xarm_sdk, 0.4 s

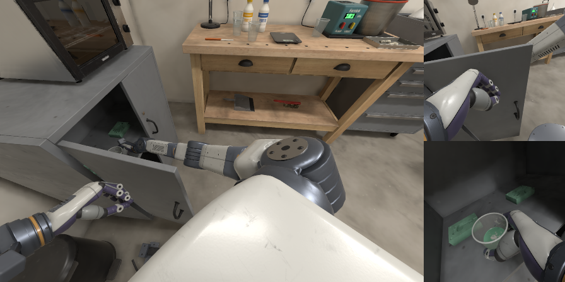R 760 -27 530, 18 76 -62, 97 -23 0, 60, tips 16 11 124, 21 87 126, 4 87 125, -12 84 121, -28 83 109. L 348 11 782, -28 -46 -84, -60 77 -22, 0, tips 14 -42 123, 21 -51 125, 4 -52 124, -12 -51 122, -28 -53 109. Base. Camera 101 -57 1175, 43 -48 -77, -74 -67 0
right.set_servo_cartesian([760.1, -27.3, 529.7, 180.0, -51.8, 76.6])
right.set_gripper_position(535)
right.move_thumb(15.9, 11.3, 124.5)
right.move_index(20.6, 86.6, 125.6)
right.move_middle(3.8, 86.8, 125.2)
right.move_ring(-12.4, 83.8, 121.3)
right.move_little(-27.8, 83.2, 109.1)
left.set_servo_cartesian([348.4, 10.5, 781.9, -165.2, -29.7, -149.4])
left.set_gripper_position(0)
left.move_thumb(14.0, -42.1, 123.4)
left.move_index(21.4, -51.3, 125.5)
left.move_middle(3.9, -51.8, 124.5)
left.move_ring(-12.4, -50.8, 121.9)
left.move_little(-27.5, -53.0, 109.1)
base.move(0.0, 0.0, 0.0)

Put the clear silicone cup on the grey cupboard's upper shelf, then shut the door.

right.set_servo_cartesian([760.2, -27.7, 528.7, 180.1, -51.8, 76.3])
right.set_gripper_position(761)
right.move_thumb(15.5, -3.6, 124.9)
right.move_index(20.6, 96.5, 125.7)
right.move_middle(3.7, 97.4, 125.2)
right.move_ring(-12.4, 97.8, 121.3)
right.move_little(-27.8, 97.2, 106.1)
left.set_servo_cartesian([348.9, 9.9, 782.1, -165.2, -29.7, -149.4])
left.move_thumb(15.4, -44.6, 122.2)
left.move_index(21.3, -49.0, 124.9)
left.move_ring(-12.4, -51.5, 121.9)
left.move_little(-27.6, -53.7, 109.1)
base.move(0.2, 0.1, 0.0)
